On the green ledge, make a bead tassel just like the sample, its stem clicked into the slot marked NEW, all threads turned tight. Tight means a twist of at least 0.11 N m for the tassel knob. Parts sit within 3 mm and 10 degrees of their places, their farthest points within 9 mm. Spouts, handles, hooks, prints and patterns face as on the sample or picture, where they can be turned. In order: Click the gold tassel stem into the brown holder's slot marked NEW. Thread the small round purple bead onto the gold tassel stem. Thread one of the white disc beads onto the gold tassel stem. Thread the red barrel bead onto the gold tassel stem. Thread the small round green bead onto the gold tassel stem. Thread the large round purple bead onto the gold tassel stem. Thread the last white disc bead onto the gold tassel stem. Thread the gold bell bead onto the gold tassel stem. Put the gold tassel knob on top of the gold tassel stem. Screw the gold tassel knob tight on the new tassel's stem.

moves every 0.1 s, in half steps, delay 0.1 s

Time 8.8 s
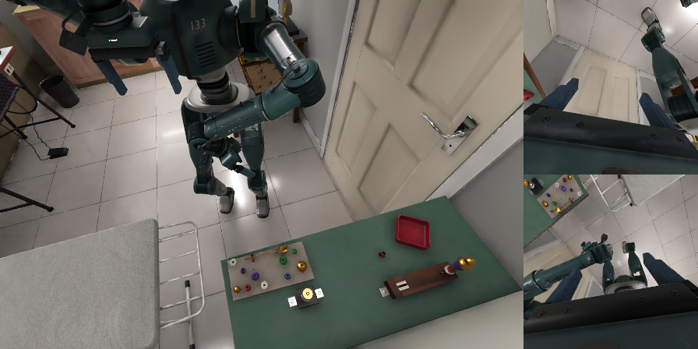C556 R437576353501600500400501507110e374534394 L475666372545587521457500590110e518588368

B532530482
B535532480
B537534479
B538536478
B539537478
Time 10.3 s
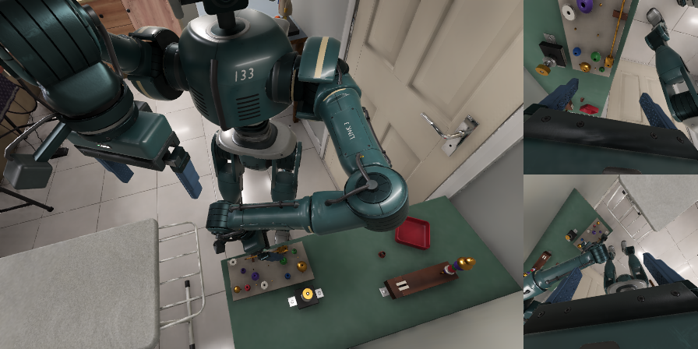C556 R456576295500600500404501528110e403534349 L497666306549587512477500597110e538588293

B507506496
hold
hold
hold
hold
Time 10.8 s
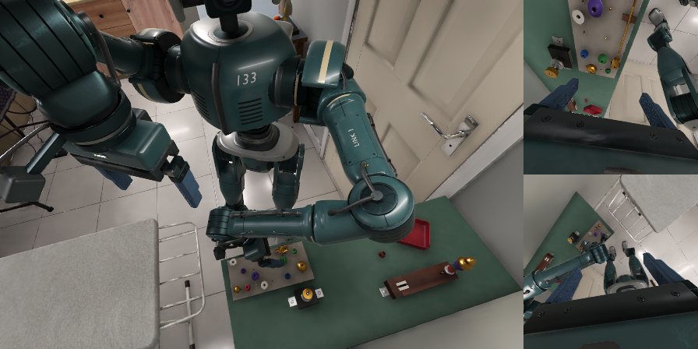C556 R457576293501600500404501529110e405534346 L498666303549587511478500598110e538588288

hold
hold
hold
L502516501500500500460
L504536505500500500460
L507562508500500500460
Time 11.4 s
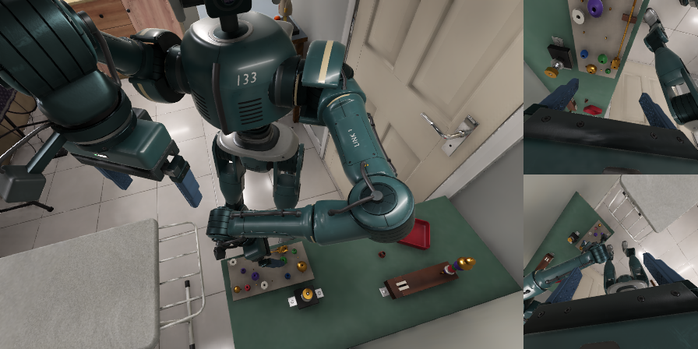C556 R457576292500600500404501529110e405534346 L498667303549587511478500598109e538588288

L507574508500498500460
L508562506500498500460
L505538503499500502460
L502518501499500502460
L501506503500500500462
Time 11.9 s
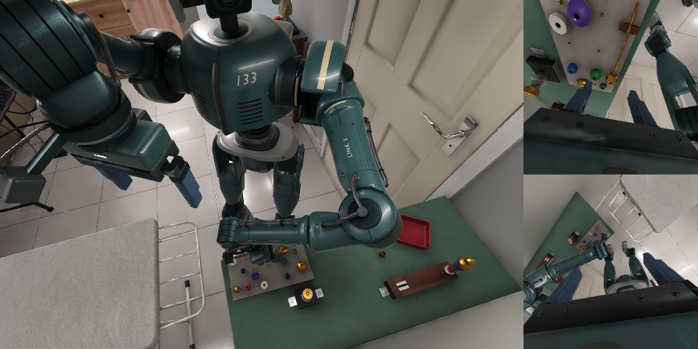C556 R457576292501600500404501529110e405534346 L500682304549587511477500597060e537597288

L500500500
hold
hold
hold
hold
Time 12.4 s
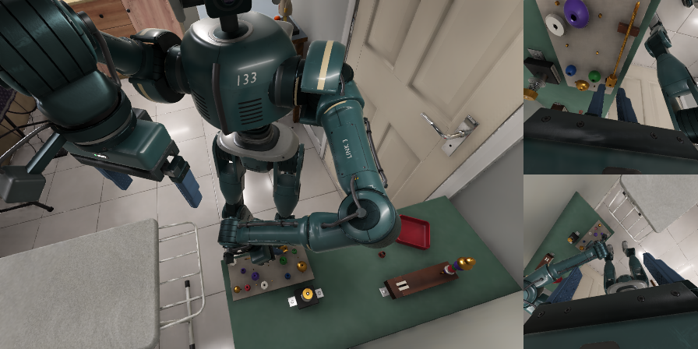C556 R457576292501600500404501529110e405534346 L500683305549587511477500597022e537598288

L500510500
L498520499501500498500
L498526499
L497526501
L499524502
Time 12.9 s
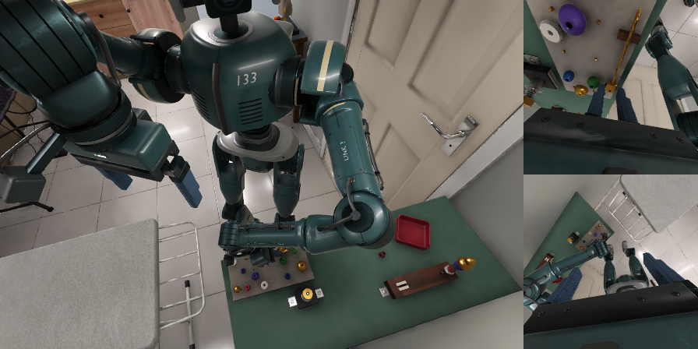C556 R457576292501600500404501529110e405534346 L499687304549586512477500597022e536600288

L500520500e493506501
hold
L500504500
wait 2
L500500500500500500478
hold
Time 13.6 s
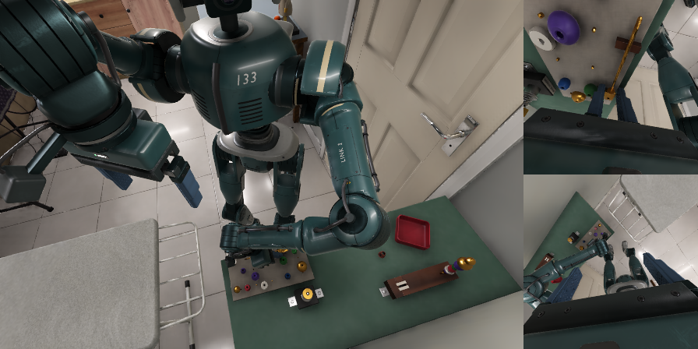C556 R457576292500600500404501529110e405534346 L499691305549586512477500597022e534602289

hold
hold
L500490500499500502500
L500476500498500504500
L505460496495496513500
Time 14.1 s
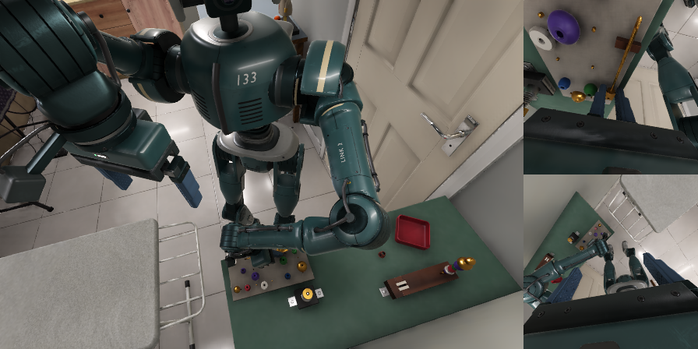C556 R457576292501600500404501529110e405534346 L499690305549586512477500597017e535601288

L514446491491488531500
L536452487485476542500
L565474479483462543500
L581492474480452539500
L587498471477448536500
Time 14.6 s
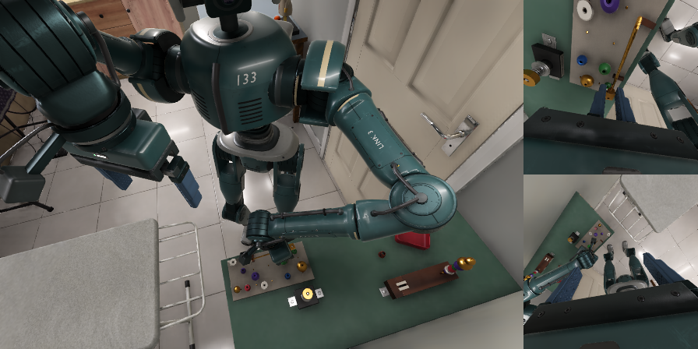C556 R457576292501600500404501529110e405534346 L507680302522597508461501592017e562593294

L591498468474448534500
L593498467471448530500
L596496466466448527500
L597494464463448524500
L597492464462450521500
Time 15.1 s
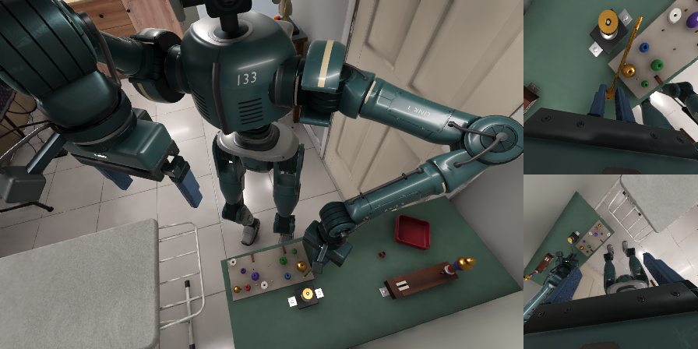C556 R457576292501600500404501529110e405534346 L530679293492599485422503563017e598592325

L600492464460450517500
L601492465458450512500
L603490465458450508500
L604488464457450505500
L606488465454450501500e504496531
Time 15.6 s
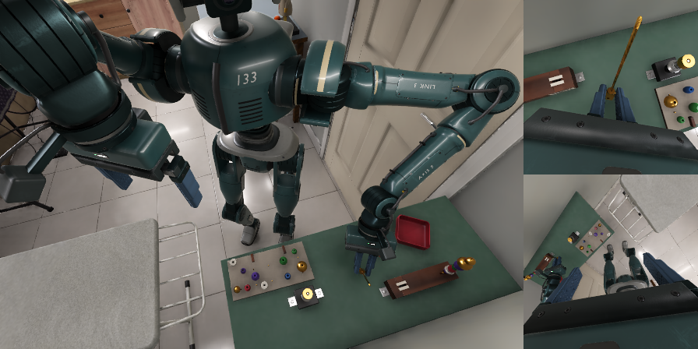C556 R457576292501600500404501529110e405534346 L556677284494585447402506520017e608589353

L600488468456452498500e501494503
L588490473462458494500e498494483
L562496480473470495500e498500474
L533508488486484497500e497504471
L513512496494492499500e498504477
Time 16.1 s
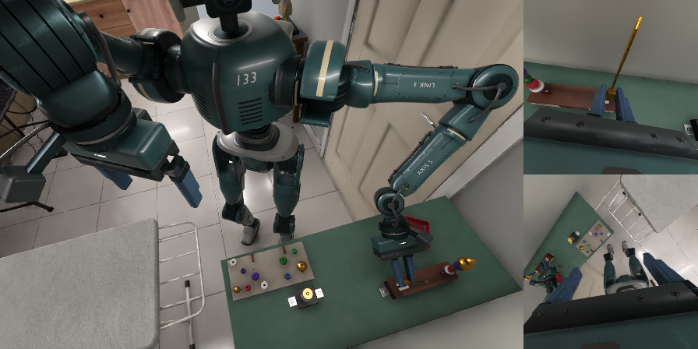C556 R457576292501600500404501529110e405534346 L580675277521562424403507479017e608588354

Le497500487
hold
hold
hold
hold
L499506502
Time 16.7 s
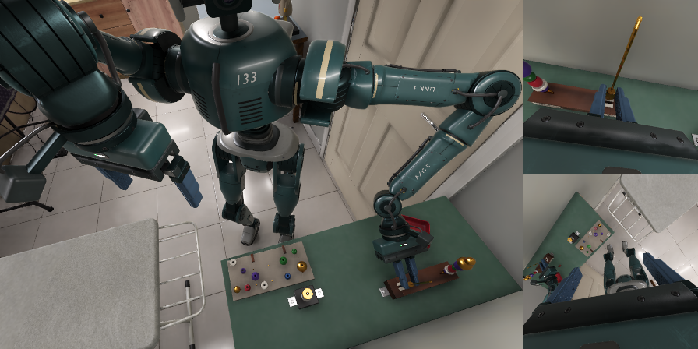C556 R457576292500600500404501529110e405534346 L582676276524560424403507475017e608589351

L500514504501500498500
L500518504
L501516503
L500512500
L500510500
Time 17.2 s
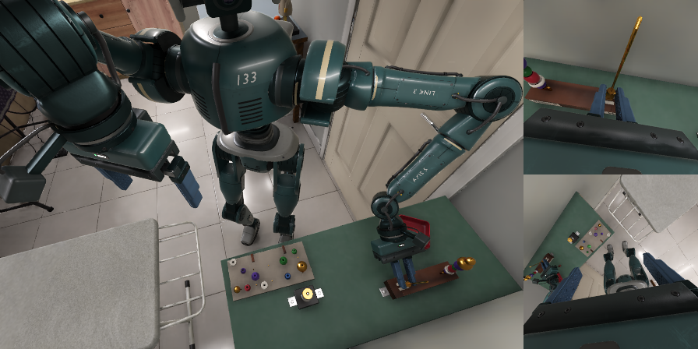C556 R457576292501600500404501529110e405534346 L582680277524560424403508475017e607590348

L500506500
L499504497
L498506495
hold
L497508496496502503500
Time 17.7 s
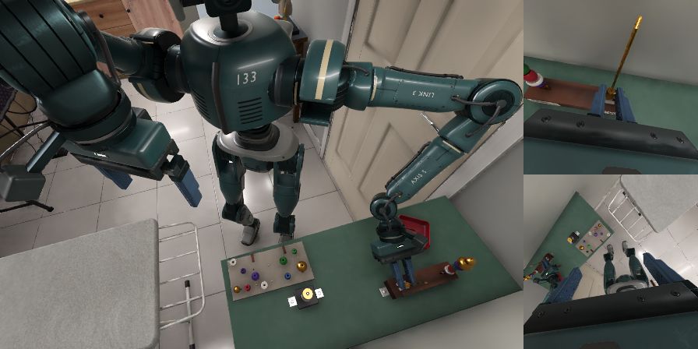C556 R457576293501600500404501529110e405534346 L582681277525560424404509475017e607590346

L496508498491502504500
L498508504483500507500
L499504506478500509500
L497504505486502506500
hold
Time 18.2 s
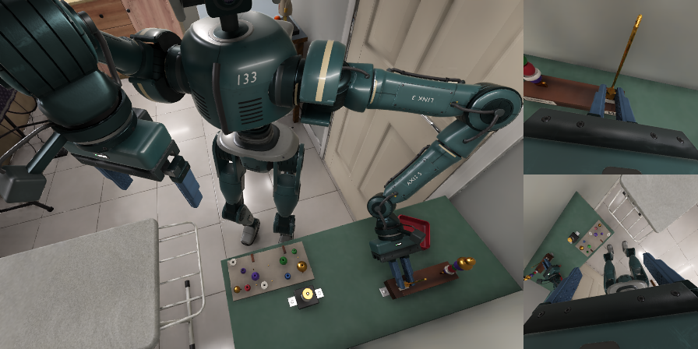C556 R457576292501600500404501529110e405534346 L582682277523552418403502475017e606591343

L497500501
hold
L497502501
L497508501
L497518501
L497524501
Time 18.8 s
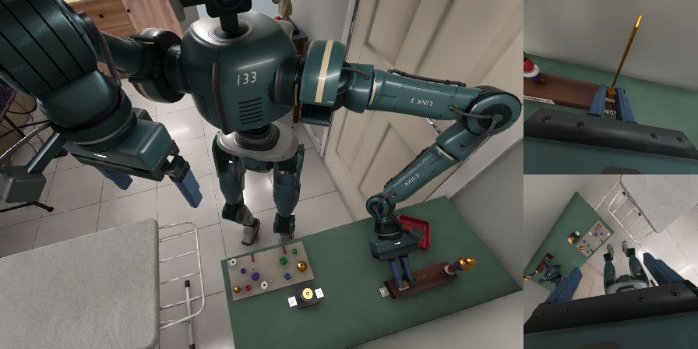C556 R457576292500600500404501529110e405534346 L582683277522550416403501475017e606592342

L497528501504500502500
L496536500
L496542500
L497528501
L496506503511504505500
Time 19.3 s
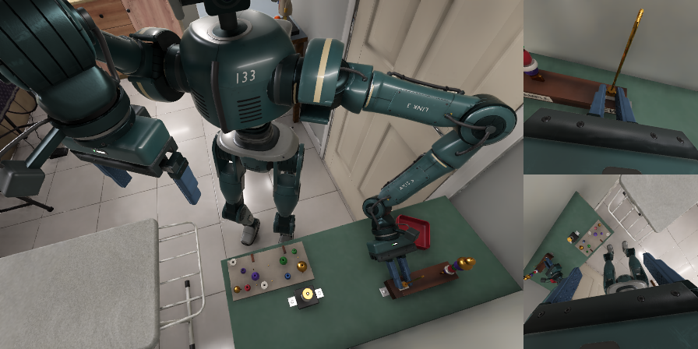C556 R456576293501600499404501529110e405533346 L582685277524546415404501474018e604595337

L496502503507502504500
L497500501
hold
hold
L497498501
L497496501
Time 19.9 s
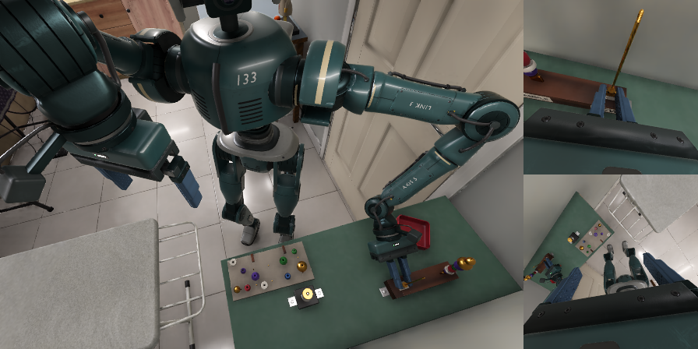C556 R457576292501600500404501529110e405534346 L582685277522550416403501475017e605593339

hold
hold
hold
L496492503
L496486503
L497494501
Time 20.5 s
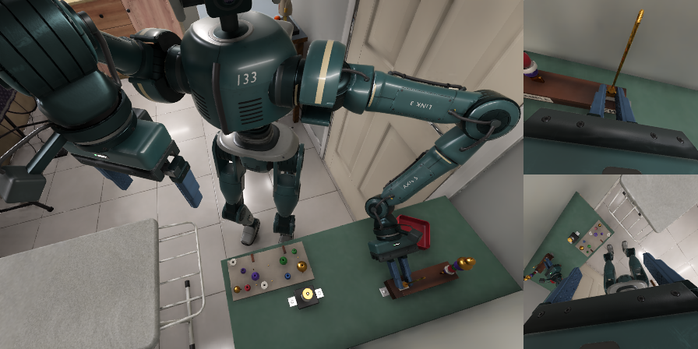C556 R457576292500600500404501529110e405534346 L582684277522550416403501475017e605593340

L497510501
L497526501502502501500
L497536501504502502500
L496544503507500504500e489522478
L495554502e490522484
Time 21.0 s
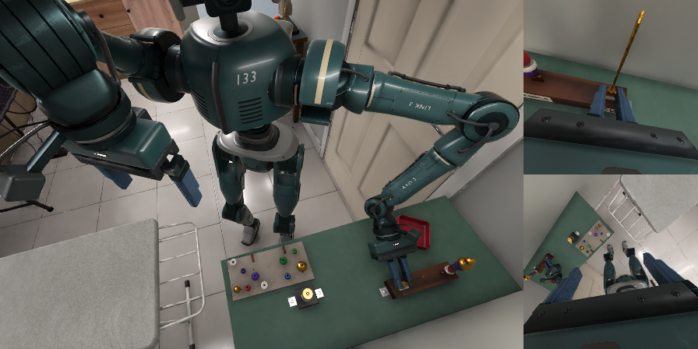C556 R457576293501600499404501529110e405533346 L582685278523548415403501475017e604594338

L496532503512502504500
L503506495504500502500
L504508493500500500500
hold
hold
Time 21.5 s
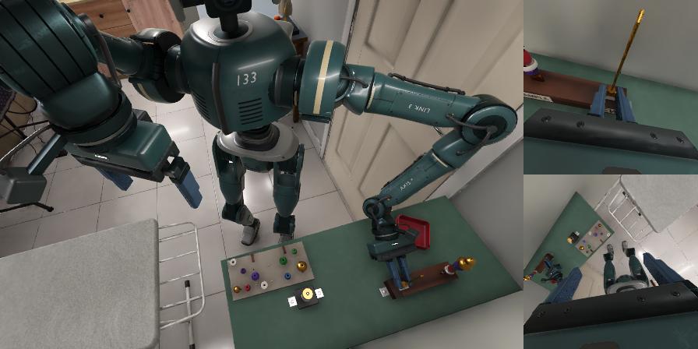C556 R457576292500600500404501529110e405534346 L582685277524546414403501474017e604595338

L504508493502500501500
L504508493505500503500
L501504494510502503500
L501502494510502503500
L500502496505502503500
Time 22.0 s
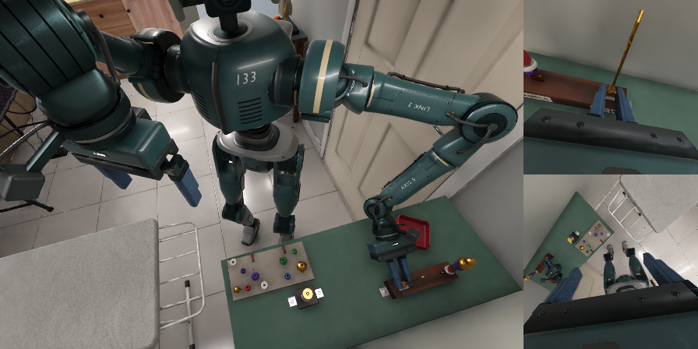C556 R457576293501600500404501529110e405534346 L582685277523549416403501474017e605594339

hold
hold
L500500496
L500498496
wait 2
L500494496
L500490496
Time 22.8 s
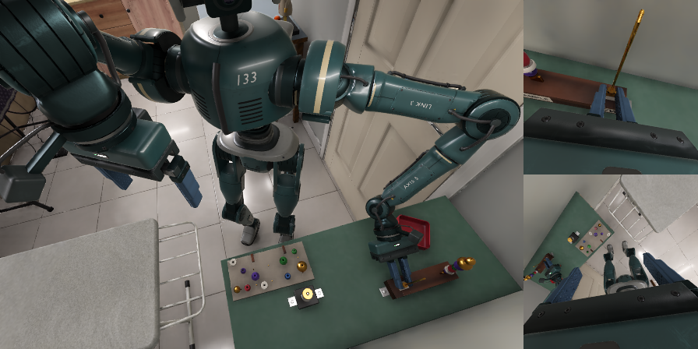C556 R457576292500600500404501529110e405534346 L582685277522551417403500475017e605593340

hold
hold
hold
L501496498498500499500
L501494498
L501498498498500499500
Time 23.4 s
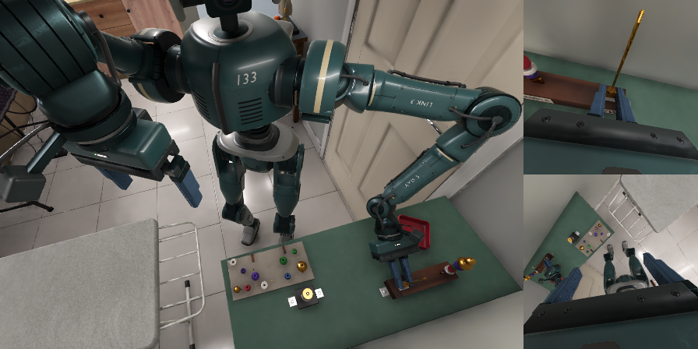C556 R457576292500600500404501529110e405534346 L582684277522551417403501475017e605592341

L499504497
L499508497498500499500
hold
L501504498
hold
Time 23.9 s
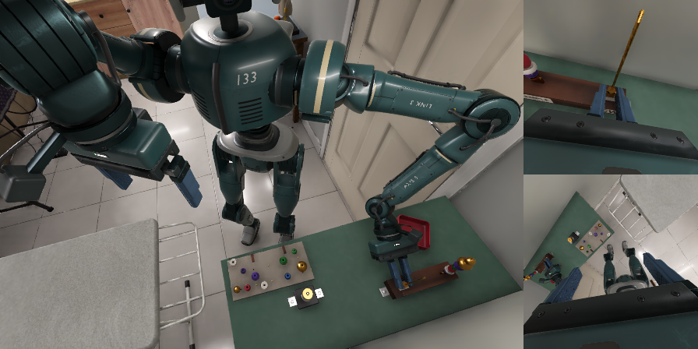C556 R457576292500600500404501529110e405534346 L582685277522550416403501475017e605593340

hold
hold
L499500497500500500510
L499500497500500500509
hold
hold
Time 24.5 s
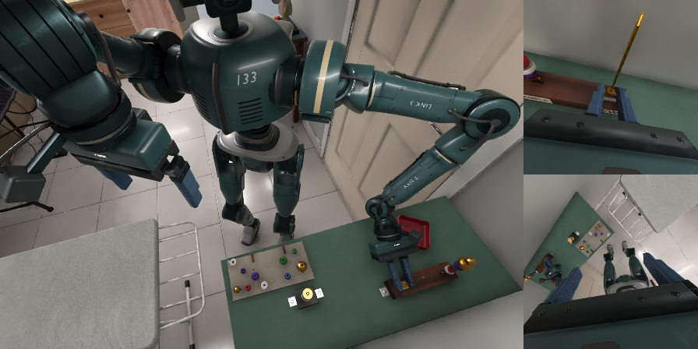C556 R457576292501600500404501529110e405534346 L582685277522550416403501475026e605593340

L502494501
L502482501
L500474500
L500474500
L500480500
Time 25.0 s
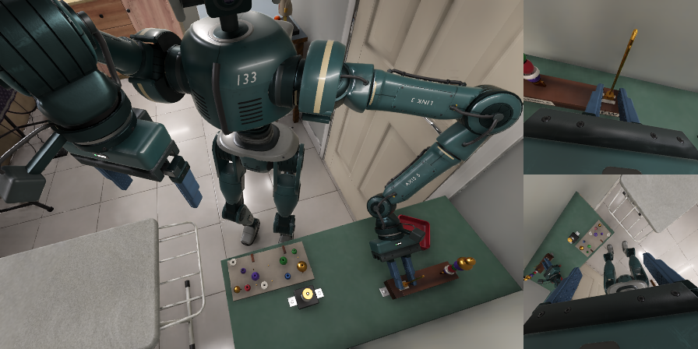C556 R457576292501600500404501529110e405534346 L582682277522550416403501475026e606591343

hold
hold
hold
hold
hold
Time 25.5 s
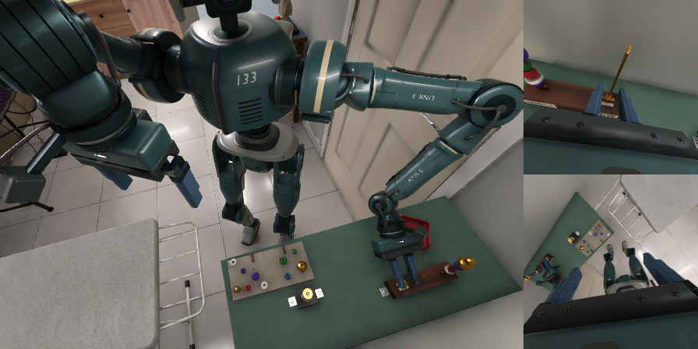C556 R457576292501600500404501529110e405534346 L582679277522550416403501475026e606589345

hold
hold
hold
hold
L500500500500500500482
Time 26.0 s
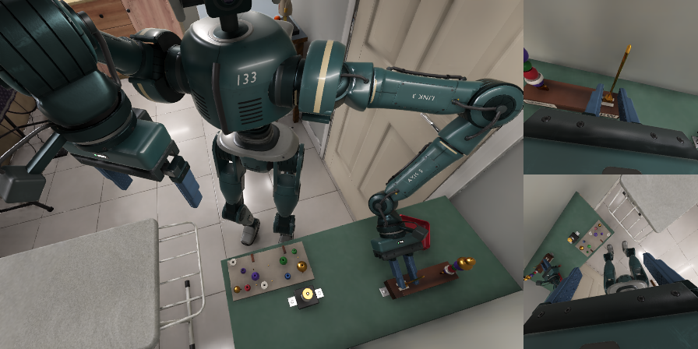C556 R457576292500600500404501529110e405534346 L582679277522550416403501475026e606589344

hold
hold
hold
hold
L499504502
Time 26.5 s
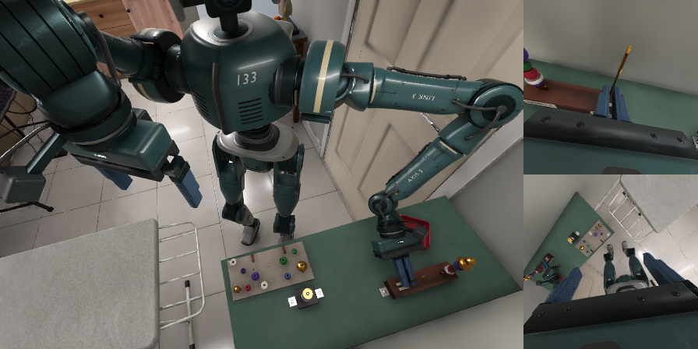C556 R457576292501600500404501529110e405534346 L582679277522550416403501475007e606589344

L499508502
L499512502
L500514500
L502520501502500501500
L501526503
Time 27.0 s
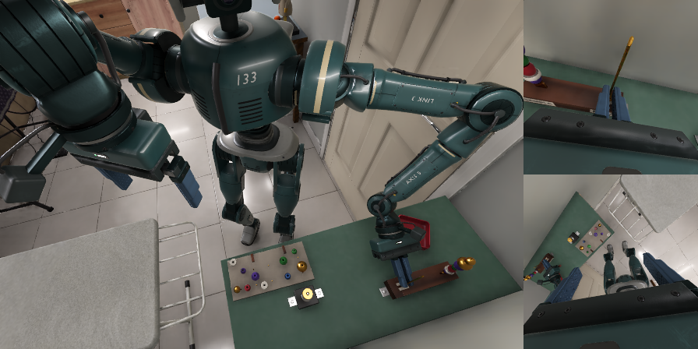C556 R457576292501600500404501529110e405534346 L582681277522550416403501475007e606591343

L500538504506500501500
L500542504
L502524505
L502506505510502503500
L502502505
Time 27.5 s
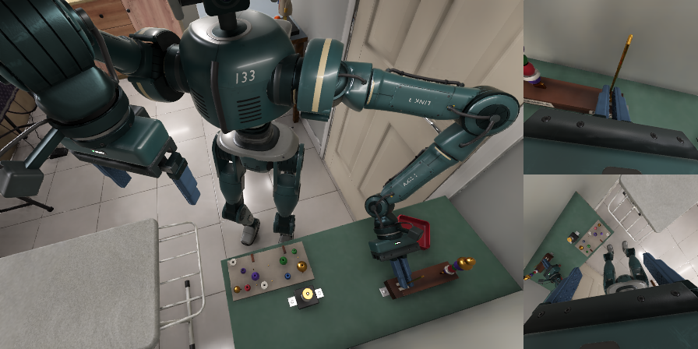C556 R456576293501600499404501529110e404534346 L582681277523547415403501474007e605592341

hold
R499498502
hold
hold
L500496500
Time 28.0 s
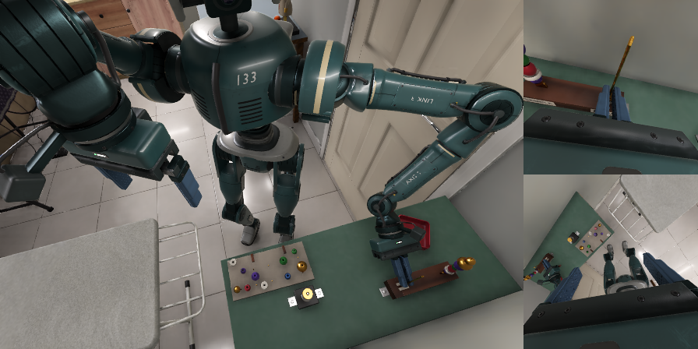C556 R457576293501600500404501529110e405534346 L582681277522550416403501475007e606591343

L500492500
L499488497
L499490497
L501494498498498499500
hold
